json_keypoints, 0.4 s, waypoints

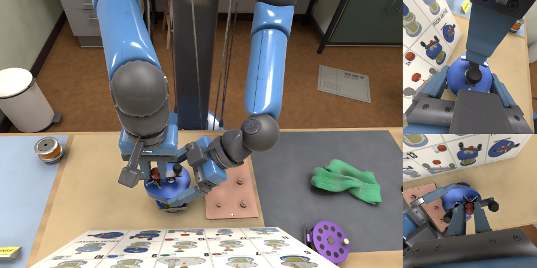R 545 -5 136, 0 0 -100, 11 -99 0, 21. L 538 26 79, 25 -75 -62, -95 -32 0, 86. Base. Camera 797 94 600, -61 -3 -79, -10 99 4
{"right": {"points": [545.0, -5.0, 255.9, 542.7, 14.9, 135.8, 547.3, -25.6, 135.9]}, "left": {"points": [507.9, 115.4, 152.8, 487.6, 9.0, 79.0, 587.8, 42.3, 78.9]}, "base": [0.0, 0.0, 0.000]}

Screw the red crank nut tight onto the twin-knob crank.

{"right": {"points": [545.4, -4.9, 255.5, 546.9, 10.2, 135.5, 543.6, -20.8, 135.6]}, "left": {"points": [508.1, 115.5, 152.5, 491.4, 10.4, 78.7, 584.1, 41.1, 78.5]}, "base": [0.1, 0.0, 0.000]}
